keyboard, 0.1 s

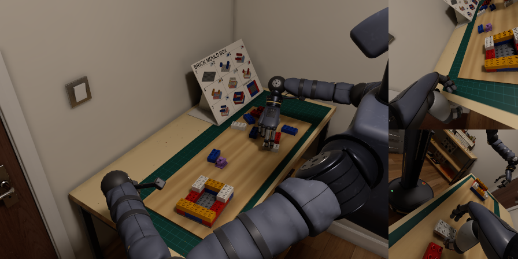R 277 800 1122, 0 100 0, -39 0 -92, 48, tips 15 15 124, 24 78 125, 6 78 125, -10 40 66, -21 39 60. L -206 747 715, 0 100 0, 12 0 -99, 42, tips 15 -18 124, 23 -75 125, 7 -75 125, -10 -40 66, -21 -39 60. Camera 852, -2 55 84, 100 4 0

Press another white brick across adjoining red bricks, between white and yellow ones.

R> d1 f8 w1 x6 thumb 0 5 0 index 0 -5 0 middle 0 -5 0 L> x1
